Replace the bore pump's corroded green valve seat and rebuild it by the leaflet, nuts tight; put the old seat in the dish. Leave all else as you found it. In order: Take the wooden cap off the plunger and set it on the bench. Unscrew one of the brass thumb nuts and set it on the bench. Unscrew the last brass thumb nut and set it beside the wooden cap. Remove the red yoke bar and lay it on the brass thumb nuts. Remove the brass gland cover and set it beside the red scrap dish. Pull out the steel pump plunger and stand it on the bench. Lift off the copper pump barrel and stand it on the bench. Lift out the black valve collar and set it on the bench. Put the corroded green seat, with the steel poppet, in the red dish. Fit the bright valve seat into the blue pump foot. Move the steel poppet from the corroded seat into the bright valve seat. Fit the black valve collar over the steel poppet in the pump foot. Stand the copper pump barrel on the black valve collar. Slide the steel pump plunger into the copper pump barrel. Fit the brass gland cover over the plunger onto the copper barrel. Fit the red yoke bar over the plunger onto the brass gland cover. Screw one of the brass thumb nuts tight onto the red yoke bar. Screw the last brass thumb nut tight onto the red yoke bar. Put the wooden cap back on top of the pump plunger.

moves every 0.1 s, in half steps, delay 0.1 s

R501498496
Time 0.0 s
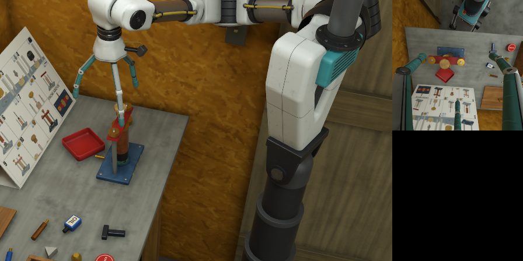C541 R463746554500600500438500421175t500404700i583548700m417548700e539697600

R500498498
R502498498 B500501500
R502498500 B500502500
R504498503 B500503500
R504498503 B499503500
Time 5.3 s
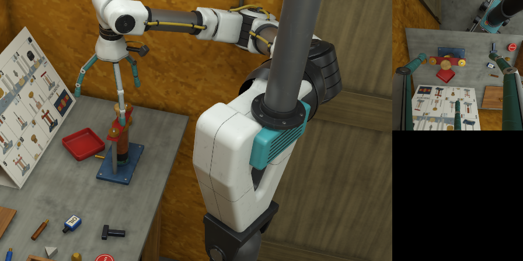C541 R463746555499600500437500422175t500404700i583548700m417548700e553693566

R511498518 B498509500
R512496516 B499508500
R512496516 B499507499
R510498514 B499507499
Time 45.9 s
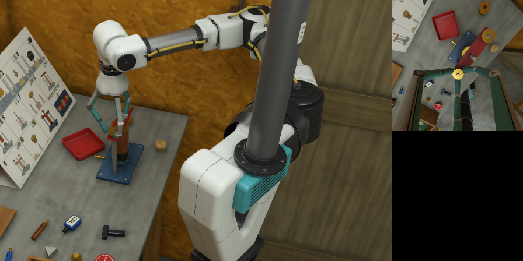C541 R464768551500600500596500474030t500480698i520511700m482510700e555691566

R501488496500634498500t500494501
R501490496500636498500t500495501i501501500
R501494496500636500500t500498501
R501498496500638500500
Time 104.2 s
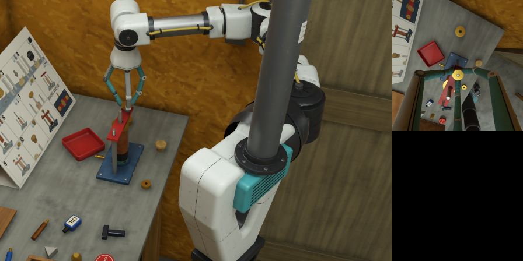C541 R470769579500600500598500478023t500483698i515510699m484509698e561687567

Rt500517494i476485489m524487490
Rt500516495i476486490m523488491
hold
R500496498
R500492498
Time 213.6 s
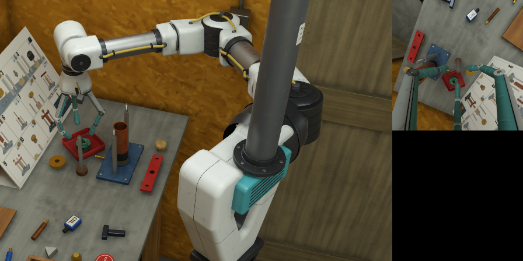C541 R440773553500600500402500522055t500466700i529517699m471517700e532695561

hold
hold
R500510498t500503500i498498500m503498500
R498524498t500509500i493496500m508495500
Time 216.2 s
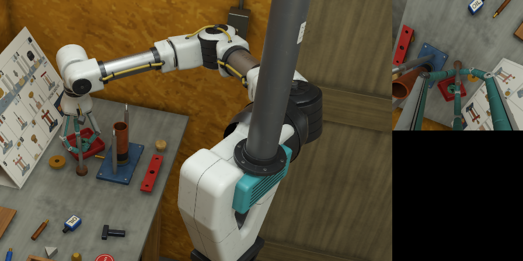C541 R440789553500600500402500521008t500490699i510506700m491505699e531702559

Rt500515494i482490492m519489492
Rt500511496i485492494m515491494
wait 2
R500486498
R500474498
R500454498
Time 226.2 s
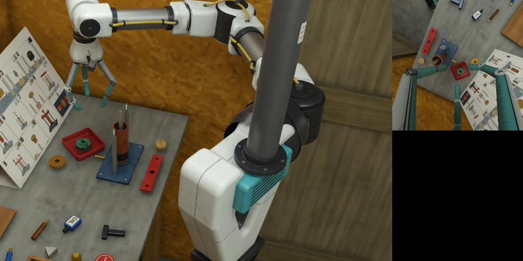C541 R442755562501600500402501522061t500463699i532518699m468518700e531687561

R409584486
R427604489
R443616489e443552461
R455624491
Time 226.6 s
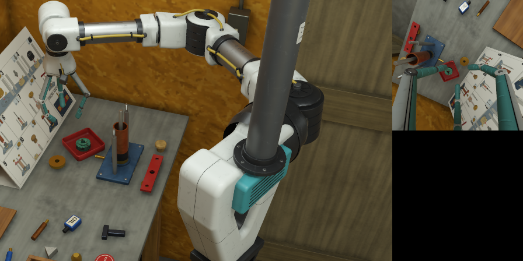C541 R427769561501600499402501522061t500463699i532518699m468518700e517694554

R467626493
R477626494
R487616494
R495598495
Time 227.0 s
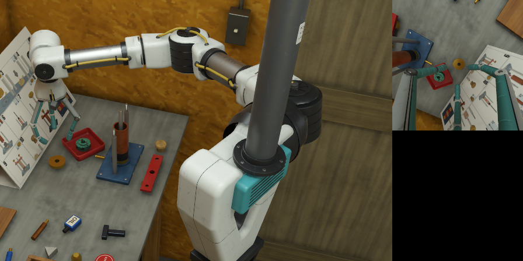C541 R421790560501600499402501522061t500463699i532518699m468518700e511704548

R499574496
R500550498
R501530496
hold
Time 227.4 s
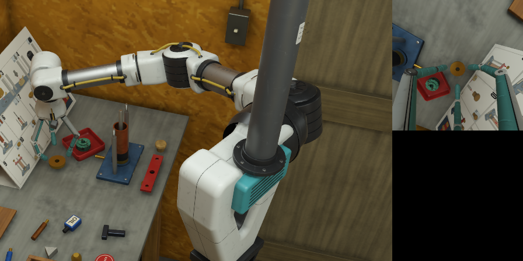C541 R420802560500600500402501521061t500463699i532518699m468518700e509710545

hold
R500500498
hold
hold
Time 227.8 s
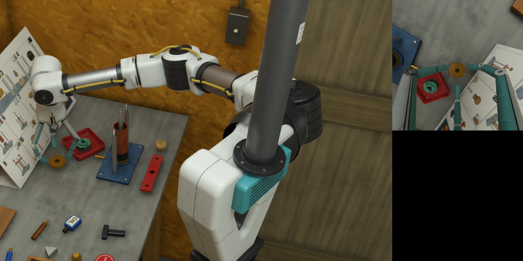C541 R420804560500600500402500521061t500463699i532518699m468518700e509710545

R503506496e496498497
R503516496
R502526498
R503532496
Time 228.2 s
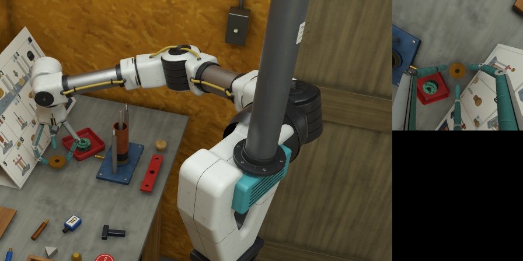C541 R421806560500600500402500521061t500463699i532518699m468518700e509710544

R503530496
R500524498
hold
R501506496
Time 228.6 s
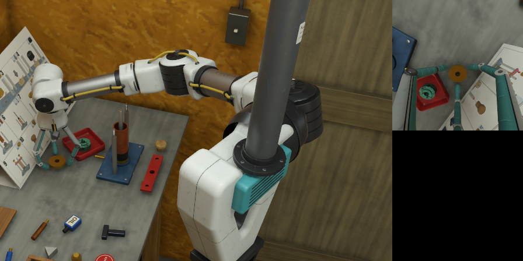C541 R421811560500600500402500522061t500463699i532518699m468518700e508713543

hold
hold
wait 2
Rt500505500i496498500m505498500
R500496498
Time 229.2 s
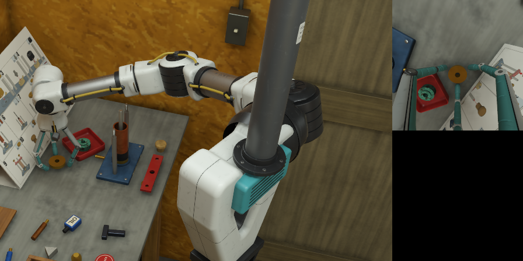C541 R421811560500600500402500521059t500464699i531518700m469518700e508713543

Rt500505500i496498500m504497500
Rt500505500i496497500m504497500
Ri496497500m504497500
Rt500500501i496498500m505497500
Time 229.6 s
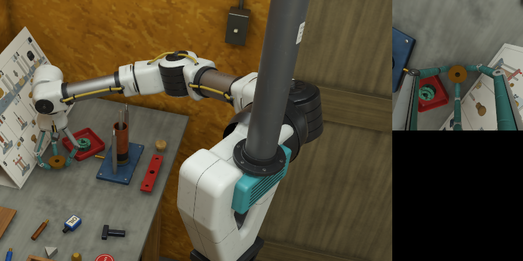C541 R421811560500600500402500521047t500470700i526515700m475514700e508713543

Rt500501500i498499500m502499500
Rt500508498i491495497m509495497
Rt500515496i483490495m517490495
Rt500518495i478488493m521488493
hold
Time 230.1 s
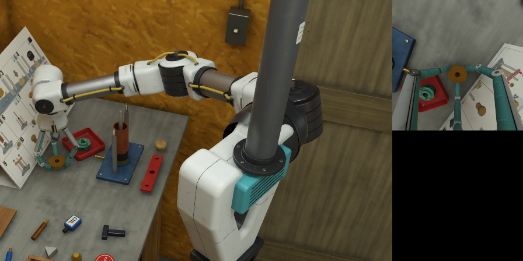C541 R421811560500600500402500521043t500472699i524515699m476514699e508713543

Rt500516496i480487493
Ri480487493m521488493
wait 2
R501488496
R501474496
R500454498
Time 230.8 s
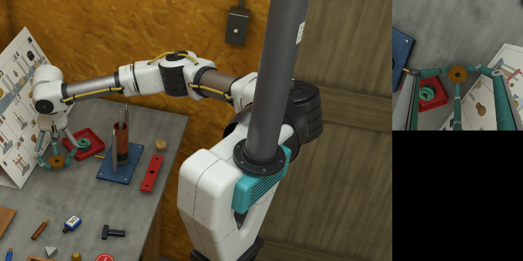C541 R421811560500600500402500521043t500472699i524514699m476514699e508713543

R500432498
R501406496
R504384499e516442531
R509370497
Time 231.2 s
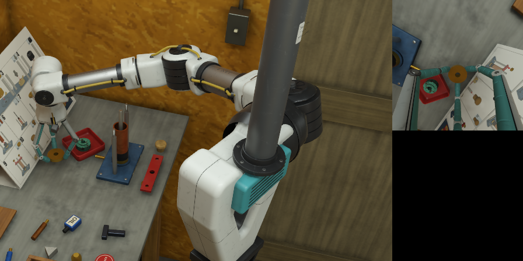C541 R421797560500600500402500521043t500472699i524514699m476514699e511707547

R512362498
R523362497
R532364501
R544368503e543440535
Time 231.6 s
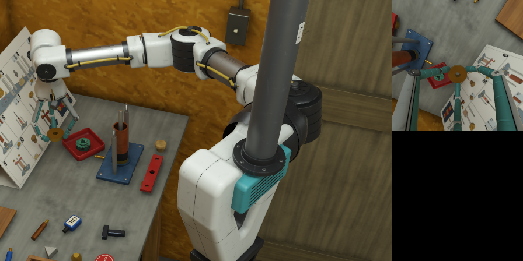C541 R423778560500600500402500521043t500472699i524514699m476514699e516696553

R556372505e553440536
R570384505e567446539
R586400507e579454540
R604428510
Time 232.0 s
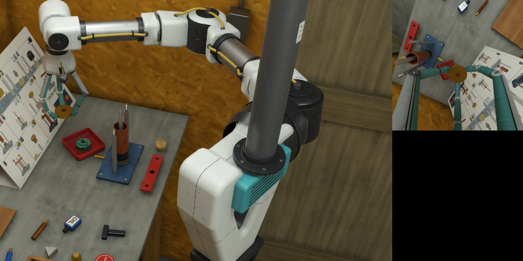C541 R432758561500600501402499521043t500472699i524514699m476514699e527687560

R616452512
R625474513
R628488511t500515496i480486493
R618502510
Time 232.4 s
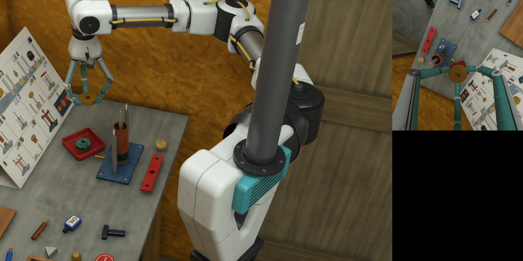C541 R451751563499600501402499521043t500472699i524514699m476514699e546685565

R598512507
R566522504
R536526501
R514520498
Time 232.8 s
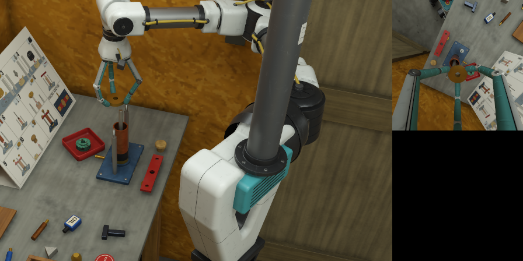C541 R467754565500600500402500521043t500472699i525514699m476514699e559687567

R505510497
hold
hold
hold
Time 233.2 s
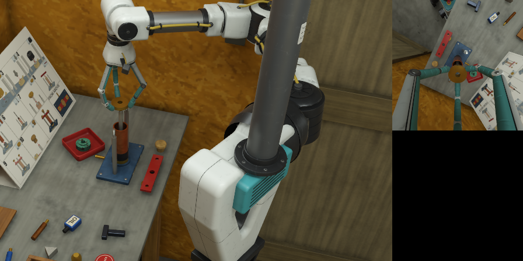C541 R468756565500600500402500521043t500472699i525514699m476514699e559688567

hold
R501498496
R501500496
R501502496
R500504498
R500506498
R500508498
